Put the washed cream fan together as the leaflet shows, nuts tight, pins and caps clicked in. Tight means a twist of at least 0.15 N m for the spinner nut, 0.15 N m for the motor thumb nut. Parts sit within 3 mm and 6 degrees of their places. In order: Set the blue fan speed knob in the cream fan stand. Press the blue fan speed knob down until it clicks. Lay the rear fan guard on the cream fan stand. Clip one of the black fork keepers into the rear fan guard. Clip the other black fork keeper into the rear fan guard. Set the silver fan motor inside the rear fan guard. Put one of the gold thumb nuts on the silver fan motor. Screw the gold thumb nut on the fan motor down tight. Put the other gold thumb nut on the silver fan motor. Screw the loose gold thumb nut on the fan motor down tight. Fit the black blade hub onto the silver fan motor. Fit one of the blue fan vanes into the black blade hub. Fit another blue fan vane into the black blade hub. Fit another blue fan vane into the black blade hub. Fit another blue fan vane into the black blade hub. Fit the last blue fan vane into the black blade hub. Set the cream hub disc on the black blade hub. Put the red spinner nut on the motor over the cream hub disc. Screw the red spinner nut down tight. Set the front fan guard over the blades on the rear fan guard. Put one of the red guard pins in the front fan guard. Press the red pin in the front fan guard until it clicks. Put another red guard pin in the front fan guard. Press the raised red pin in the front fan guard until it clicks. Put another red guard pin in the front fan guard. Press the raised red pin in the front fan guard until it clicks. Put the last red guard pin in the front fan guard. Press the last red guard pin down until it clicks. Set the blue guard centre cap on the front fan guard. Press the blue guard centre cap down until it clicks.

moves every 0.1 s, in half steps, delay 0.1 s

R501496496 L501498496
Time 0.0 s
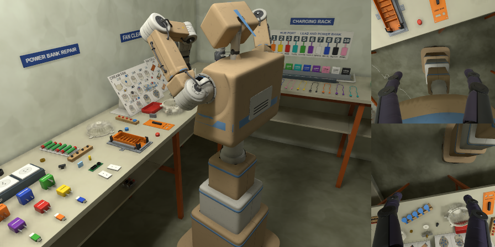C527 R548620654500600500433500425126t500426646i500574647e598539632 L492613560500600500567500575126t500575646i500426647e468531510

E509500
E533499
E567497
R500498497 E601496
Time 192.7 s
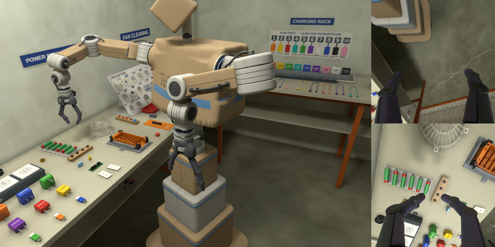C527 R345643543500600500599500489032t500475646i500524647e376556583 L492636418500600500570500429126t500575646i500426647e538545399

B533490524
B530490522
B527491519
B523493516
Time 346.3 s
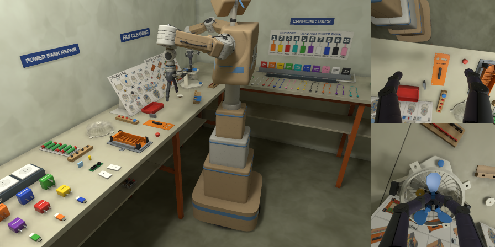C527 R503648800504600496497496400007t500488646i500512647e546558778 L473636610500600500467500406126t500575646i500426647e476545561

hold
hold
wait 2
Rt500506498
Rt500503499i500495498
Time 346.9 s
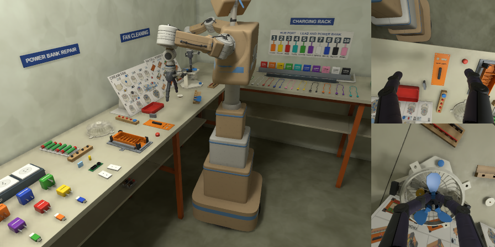C527 R503648800504600495497496400007t500488646i500512647e546558778 L473636610500600500467500406126t500575646i500426647e476545561

Rt500499500i500501500
Rt500498500i500503500
R501498496t500496500i500504500
hold
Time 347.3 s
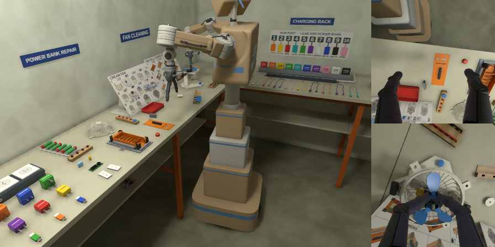C527 R503648800504600495497496400011t500486646i500514647e546558778 L473636610500600500467500406126t500575646i500426647e476545561

Rt500497500
hold
Rt500498500
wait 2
R505482493
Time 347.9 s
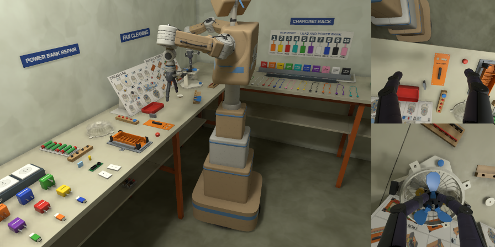C527 R503648800504600495497496400016t500483646i500516647e546558777 L473636610500600500467500406126t500575646i500426647e476545561

R506458485
R505450455501502503500
R508460415
R510474385502502501500
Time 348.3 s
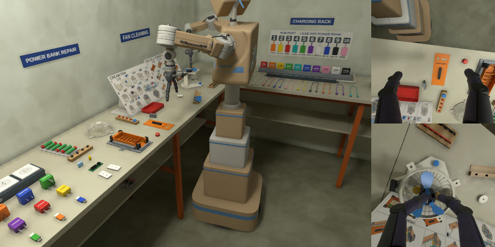C527 R503641794503600496496496400017t500483646i500516647e549554779 L473636610500600500467500406126t500575646i500426647e476545561

R509486376502502501500e508484501
R509502372500504500500e492486493
R510516373500504500500e477496487
R511530377e464512481
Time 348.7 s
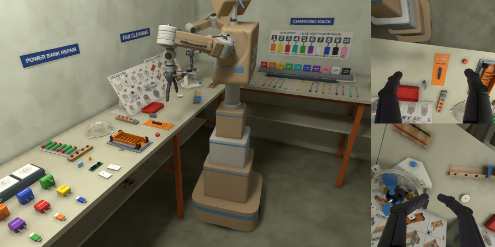C527 R505639769502600498495498400017t500483646i500516647e553550781 L473636610500600500467500406126t500575646i500426647e476545561

R509538376499502502500e454520475
R509540381499504502500e446524468
R509538381e436526455
R509538381499502502500e432528444
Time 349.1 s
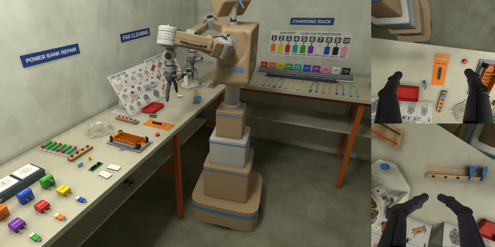C527 R506647744501600499492499400017t500483646i500516647e544553776 L473636610500600500467500406126t500575646i500426647e476545561

R510540379499502502500
R510540383499504502500
R510540385
R506540410501502503500
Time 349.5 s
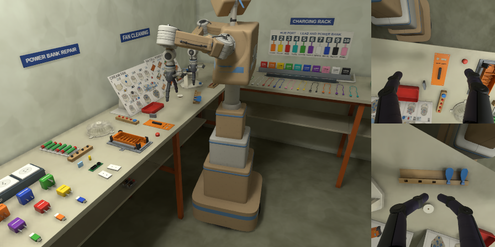C527 R507655722500600500491500400017t500483646i500516647e530560763 L472636610500600500467500406126t500575646i500426647e476545561

R505542439
R503530471
R503512493
hold
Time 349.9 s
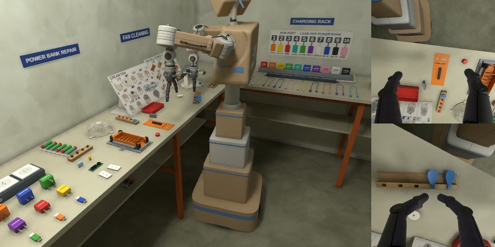C527 R508664708500600501490500401017t500483646i500516647e523567752 L472636609500600500467500406126t500575646i500426647e476545561

hold
R504496501
hold
R502500501
R504516501
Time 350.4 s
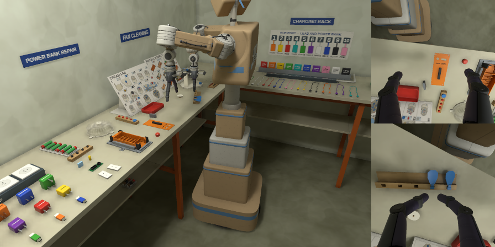C527 R508664708499600500490500401017t500483646i500516647e523567752 L472636610500600500467500406126t500575646i500426647e476545561

R504532501
R504542501498500499500
R502544501
R504538501500500500500e497522490
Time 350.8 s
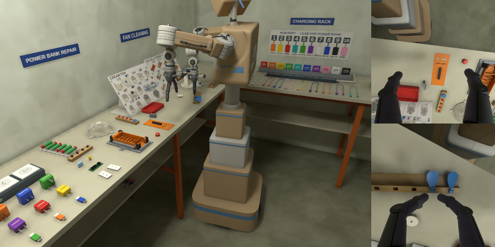C527 R508671708500600500490500401017t500483646i500516647e523572751 L472636610500600500467500406126t500575646i500426647e476545561

R503526499e497516490
R503514499e498506495
Re500502500
hold
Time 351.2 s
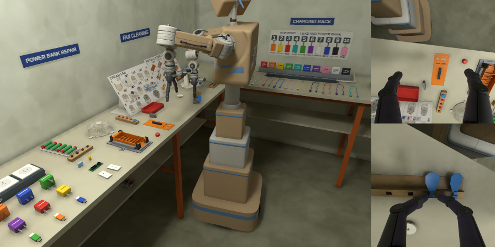C527 R508676708500600500490500401017t500483646i500516647e522575750 L472636610500600500467500406126t500575646i500426647e476545561

hold
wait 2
R503496503
R502496505
hold
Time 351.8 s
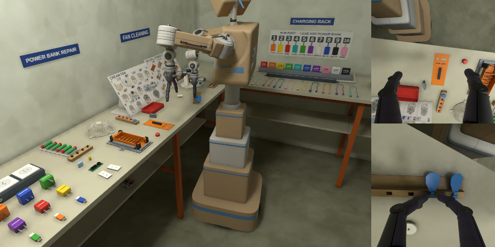C527 R508676709500600500490500401017t500483646i500516647e522575750 L472636610500600500467500406126t500575646i500426647e476545561

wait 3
R504500500
R504502500
R502502501
R502502501
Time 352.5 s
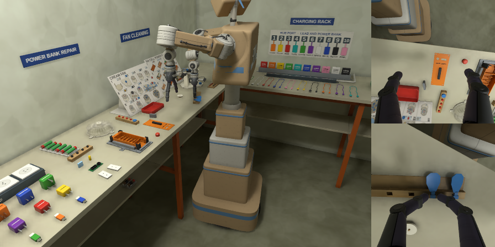C527 R508676709500600500490500401017t500483646i500516647e523576750 L472636610500600500467500406126t500575646i500426647e476545561

R502502501
R504502501
R504502501
R502498501
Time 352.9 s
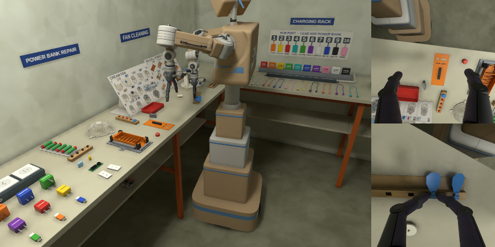C527 R508677709500600500490500401017t500483646i500516646e523576750 L472636610500600500467500406126t500575646i500426647e476545561

hold
Ri500501500
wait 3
R504496500t500504500i500496500
hold
R504498501t500504500i500496500
Rt500504500i500495500
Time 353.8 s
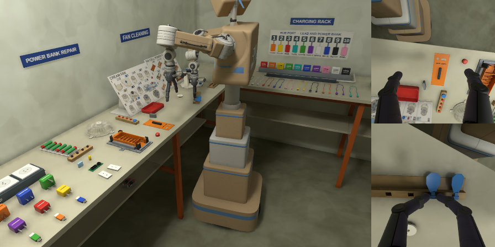C527 R508677709500600500490500401011t500486646i500514646e523576750 L472636610500600500467500406126t500575646i500426647e476545561

Rt500504500
Rt500501500i500497499
Rt500504498i500493497
Rt500505497i500490495
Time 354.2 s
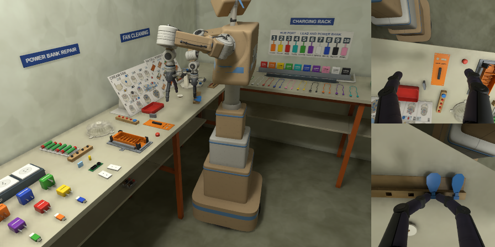C527 R508677709500600500490500401009t500487646i500513647e523576750 L472636610500600500467500406126t500575646i500426647e476545561

Ri500491496
Rt500507498i500490497
Rt500507498i500491497
hold
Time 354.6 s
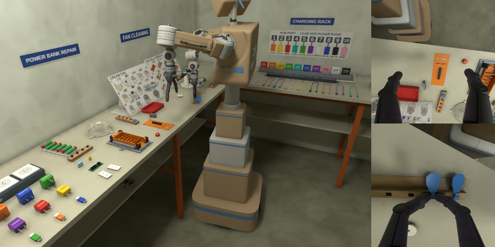C527 R508677709500600500490500401007t500487646i500512646e523576750 L472636610500600500467500406126t500575646i500426647e476545561

R502496501
R502490501
R502482501
R502474501
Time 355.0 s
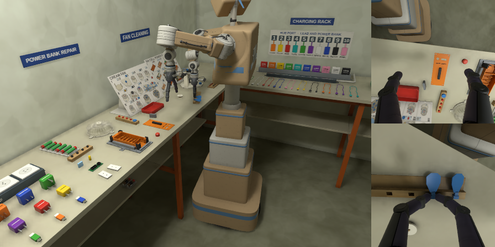C527 R508676709500600500490500401007t500488646i500512646e523576750 L472636610500600500467500406126t500575646i500426647e476545561

R502468501
R503466499
R504472501
R504484501
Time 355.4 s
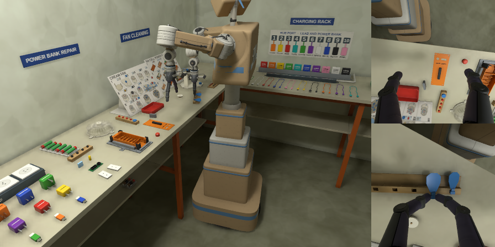C527 R508670709500600500490500400007t500488646i500512646e523572751 L472636610500600500467500406126t500575646i500426647e476545561

hold
hold
R500476517500492500500
R499454540501484498500
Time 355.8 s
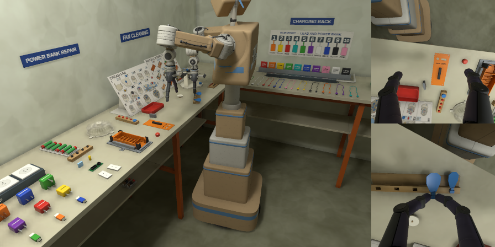C527 R508669709500600500491500400007t500488646i500512646e523571752 L472636610500600500467500406126t500575646i500426647e476545561

R497440572501472498500
R494434599499460497500
R492432611499456497500e558438569
R492430615499454497500e562440560
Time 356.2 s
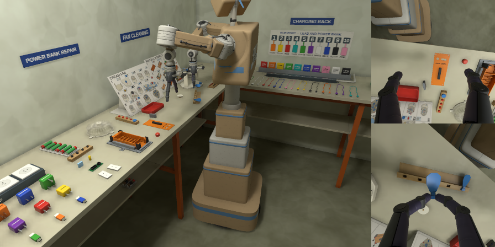C527 R507656725501600500513500401007t500488646i500512646e529561762 L472636610500600500467500406126t500575646i500426647e476545561

R492432611501454498500e559448547
R494432612501454498500e556454538
R492434611501454498500e551458529
R490436615501452498500e542464519
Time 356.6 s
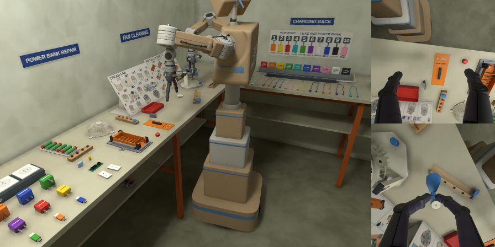C527 R505644746502600500541499409007t500488646i500512646e543550774 L473636610500600500467500406126t500575646i500426647e476545561

R491448619503450499500e532474513
R491464624503448499500e517482505
R491482630503446499500e501492498
R491496630504446500500e487508495
